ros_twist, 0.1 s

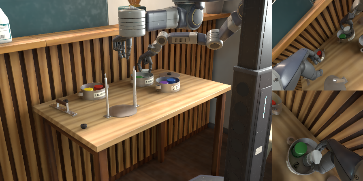R 635 29 81, 0 0 -100, 92 38 0, 48, tips 15 15 124, 24 78 125, 6 78 125, -10 43 56, -22 42 51. L 399 321 257, 1 0 -100, -100 -1 -1, 25, tips 16 -27 125, 24 -67 126, 7 -67 125, -10 -40 66, -22 -39 60. Base. Camera -787 1049 579, 78 -52 -34, -56 -83 -2

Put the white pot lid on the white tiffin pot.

right_twist: {linear: {x: -0.007, y: 0.000, z: -0.065}, angular: {x: 0.00, y: 0.00, z: 0.00}}
right_gripper: {position: 0.033}
right_thumb: {thumb_x: 0.000, thumb_y: 0.000, thumb_z: 0.000}
right_index: {index_x: 0.000, index_y: 0.000, index_z: 0.000}
right_middle: {middle_x: 0.000, middle_y: 0.000, middle_z: 0.000}
right_ring: {ring_x: 0.000, ring_y: 0.000, ring_z: 0.000}
right_little: {little_x: 0.000, little_y: 0.000, little_z: 0.000}
left_twist: {linear: {x: 0.000, y: 0.000, z: 0.000}, angular: {x: 0.00, y: 0.00, z: 0.00}}
left_gripper: {position: 0.025}
left_thumb: {thumb_x: 0.000, thumb_y: 0.000, thumb_z: 0.000}
left_index: {index_x: 0.000, index_y: 0.000, index_z: 0.000}
left_middle: {middle_x: 0.000, middle_y: 0.000, middle_z: 0.000}
left_ring: {ring_x: 0.000, ring_y: 0.000, ring_z: 0.000}
left_little: {little_x: 0.000, little_y: 0.000, little_z: 0.000}
cmd_vel: {linear: {x: 0.000, y: 0.000}, angular: {z: 0.00}}
